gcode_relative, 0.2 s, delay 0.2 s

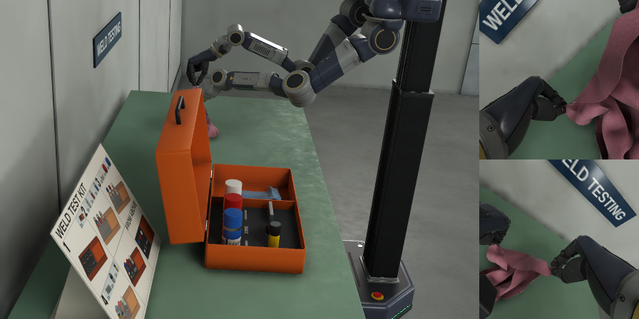R 676 -115 168, 14 -1 -99, 99 -9 14, 0, tips 15 35 125, 24 47 125, 6 50 127, -10 43 56, -22 41 51. L 722 44 67, 22 -4 -97, -96 17 -23, 0, tips 15 -40 125, 23 -48 125, 7 -48 126, -10 -43 56, -22 -42 51. Base. Camera 555 2125 837, -3 -92 -40, -100 0 7

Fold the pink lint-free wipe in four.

T1 G91 G1 X0.0 Y0.0 Z0.0 A-0.3 B-0.3 C0.5 S0.0
T2 G91 G1 X-2.5 Y3.3 Z5.0 A0.0 B0.1 C0.5 S0.0
